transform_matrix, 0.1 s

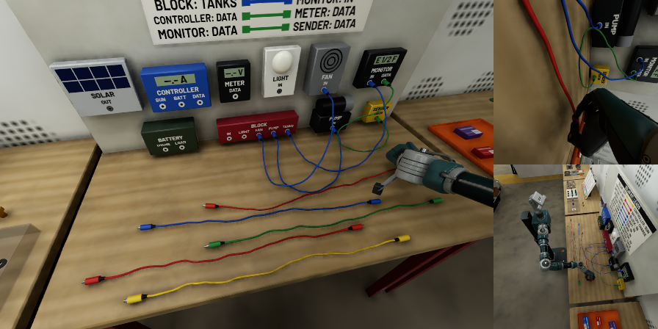R 495 -632 22, -1 -78 -63, 100 -1 -1, 2, tips 17 34 106, 18 58 108, 7 44 64, -9 41 58, -21 41 52. Base. Head -12 45. Camera 132 -24 521, 69 -14 -71, -21 -98 0
matrix: 0.003 1.000 -0.014 0.495 0.631 -0.012 -0.776 -0.632 -0.776 -0.006 -0.631 0.022; gripper: 0.002; thumb: 0.017 0.034 0.106; index: 0.018 0.058 0.108; middle: 0.007 0.044 0.064; ring: -0.009 0.041 0.058; little: -0.021 0.041 0.052
base: 0.000 0.000 0.000
head: -0.210 0.784

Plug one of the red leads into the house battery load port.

matrix: -0.003 1.000 -0.007 0.496 0.631 -0.004 -0.775 -0.617 -0.775 -0.007 -0.631 0.071; gripper: 0.000; thumb: 0.018 0.045 0.100; index: 0.020 0.046 0.101; middle: 0.007 0.045 0.063; ring: -0.010 0.042 0.056
